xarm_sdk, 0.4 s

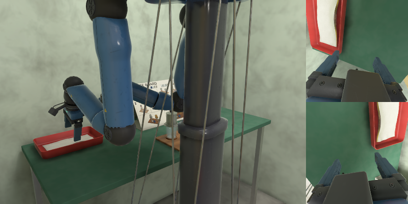R 390 32 163, 31 -6 -95, 94 -14 31, 94. L 416 187 163, 31 -5 -95, -94 14 -31, 94. Base. Camera -522 665 552, 67 -70 -26, -73 -69 -1
right.set_servo_cartesian([390.2, 31.6, 162.5, 161.8, 0.5, 81.2])
right.set_gripper_position(846)
left.set_servo_cartesian([416.3, 187.4, 163.2, -161.8, -0.2, -98.5])
left.set_gripper_position(850)
base.move(0.0, 0.0, 0.0)

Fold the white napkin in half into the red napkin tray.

right.set_servo_cartesian([367.1, 31.0, 166.3, 162.0, 0.5, 81.2])
left.set_servo_cartesian([393.2, 186.8, 167.4, -161.9, -0.4, -98.5])
base.move(0.0, -0.1, 0.0)
